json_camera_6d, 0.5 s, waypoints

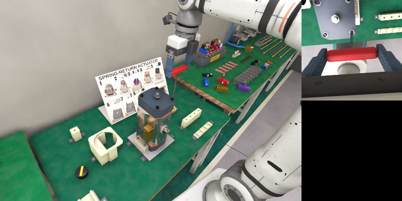R 97 -110 582, -8 76 64, 73 -39 56, 89. Base. Camera 1451, 8 -76 -65
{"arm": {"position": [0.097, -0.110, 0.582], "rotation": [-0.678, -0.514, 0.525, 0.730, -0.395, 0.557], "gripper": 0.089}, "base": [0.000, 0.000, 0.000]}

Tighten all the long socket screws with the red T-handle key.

{"arm": {"position": [0.096, -0.107, 0.584], "rotation": [-0.678, -0.514, 0.525, 0.730, -0.395, 0.557], "gripper": 0.079}, "base": [0.000, 0.000, 0.000]}
